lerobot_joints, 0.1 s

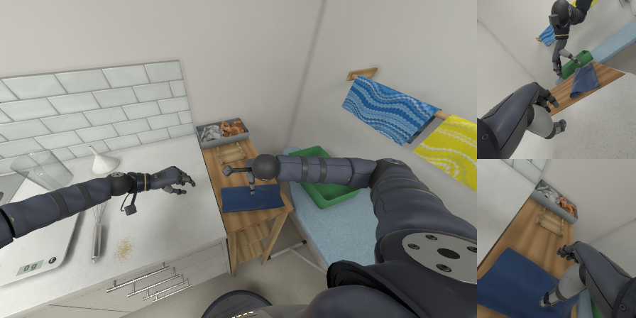R joints 53 53 -72 125 29 -87 82, 484 -208 984, 0 0 -100, 97 -25 0, 96, tips 15 -9 124, 21 103 125, 4 104 126, -13 104 122, -28 100 105. L joints 78 36 -110 81 -7 34 75, 538 28 975, 4 -50 -87, -7 86 -50, 17, tips 15 -25 124, 15 -69 125, 6 -44 74, -10 -40 66, -22 -39 60. Torso joints 799. Base. Head -20 46. Camera 126 -28 1512, 66 -24 -72, -34 -94 0
{"right_j1.pos": 52.8, "right_j2.pos": 52.9, "right_j3.pos": -71.5, "right_j4.pos": 124.7, "right_j5.pos": 28.6, "right_j6.pos": -87.0, "right_j7.pos": 82.2, "right_grip.pos": 100, "right_thumb_x.pos": 15.2, "right_thumb_y.pos": -8.7, "right_thumb_z.pos": 124.0, "right_index_x.pos": 20.7, "right_index_y.pos": 103.0, "right_index_z.pos": 125.0, "right_middle_x.pos": 4.5, "right_middle_y.pos": 103.8, "right_middle_z.pos": 125.5, "right_ring_x.pos": -12.6, "right_ring_y.pos": 104.2, "right_ring_z.pos": 121.5, "right_little_x.pos": -27.6, "right_little_y.pos": 99.7, "right_little_z.pos": 104.7, "left_j1.pos": 78.5, "left_j2.pos": 36.5, "left_j3.pos": -109.8, "left_j4.pos": 81.3, "left_j5.pos": -6.8, "left_j6.pos": 34.0, "left_j7.pos": 74.5, "left_grip.pos": 17, "left_thumb_x.pos": 15.2, "left_thumb_y.pos": -24.7, "left_thumb_z.pos": 124.1, "left_index_x.pos": 15.3, "left_index_y.pos": -69.4, "left_index_z.pos": 125.1, "left_middle_x.pos": 5.8, "left_middle_y.pos": -43.5, "left_middle_z.pos": 73.9, "left_ring_x.pos": -9.9, "left_ring_y.pos": -40.3, "left_ring_z.pos": 66.2, "left_little_x.pos": -21.6, "left_little_y.pos": -39.5, "left_little_z.pos": 59.7, "t1.pos": 799.0, "forward.pos": 0.0, "left.pos": 0.0, "turn_left.pos": 0.0, "pan.pos": -20.1, "tilt.pos": 45.7}

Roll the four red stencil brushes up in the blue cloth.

{"right_j1.pos": 52.0, "right_j2.pos": 52.8, "right_j3.pos": -71.9, "right_j4.pos": 124.3, "right_j5.pos": 27.6, "right_j6.pos": -86.3, "right_j7.pos": 82.5, "right_grip.pos": 77, "right_thumb_x.pos": 15.2, "right_thumb_y.pos": 5.3, "right_thumb_z.pos": 124.9, "right_index_x.pos": 20.7, "right_index_y.pos": 90.0, "right_index_z.pos": 126.0, "right_middle_x.pos": 4.5, "right_middle_y.pos": 92.8, "right_middle_z.pos": 125.5, "right_ring_x.pos": -12.6, "right_ring_y.pos": 92.2, "right_ring_z.pos": 121.5, "right_little_x.pos": -27.6, "right_little_y.pos": 88.7, "right_little_z.pos": 108.7, "left_j1.pos": 78.5, "left_j2.pos": 36.5, "left_j3.pos": -109.8, "left_j4.pos": 81.3, "left_j5.pos": -6.8, "left_j6.pos": 34.0, "left_j7.pos": 74.5, "left_grip.pos": 17, "left_thumb_x.pos": 15.1, "left_thumb_y.pos": -24.7, "left_thumb_z.pos": 124.0, "left_index_x.pos": 15.1, "left_index_y.pos": -69.3, "left_index_z.pos": 125.0, "left_middle_x.pos": 5.7, "left_middle_y.pos": -43.8, "left_middle_z.pos": 74.1, "left_ring_x.pos": -9.9, "left_ring_y.pos": -40.3, "left_ring_z.pos": 66.3, "left_little_x.pos": -21.3, "left_little_y.pos": -39.1, "left_little_z.pos": 58.9, "t1.pos": 798.9, "forward.pos": 0.0, "left.pos": 0.0, "turn_left.pos": 0.0, "pan.pos": -20.1, "tilt.pos": 45.7}
